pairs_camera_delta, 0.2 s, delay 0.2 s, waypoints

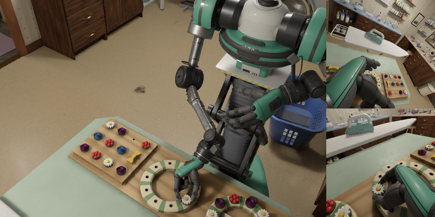R 79 303 1099, 3 100 0, -100 3 -6, 13, tips 18 28 124, 16 67 125, 6 45 63, -10 43 56, -22 42 51. L 207 -15 960, -75 -4 66, 51 -67 54, 96, tips 15 12 123, 21 -106 124, 4 -106 125, -13 -107 122, -28 -104 102. Camera 1021, 1 -73 -69

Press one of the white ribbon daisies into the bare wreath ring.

R: position x=+1 y=+7 z=+9 rotation rx=+0.5 ry=+0.2 rz=-0.2 grip=-13 thumb thumb_x=+1 thumb_y=+31 thumb_z=-12 index index_x=+5 index_y=-31 index_z=-12 middle middle_x=+0 middle_y=-1 middle_z=+0 ring ring_x=+0 ring_y=+0 ring_z=+0 little little_x=+0 little_y=+0 little_z=+0 | L: position x=+0 y=+1 z=+0 rotation rx=-0.1 ry=-0.1 rz=+0.0
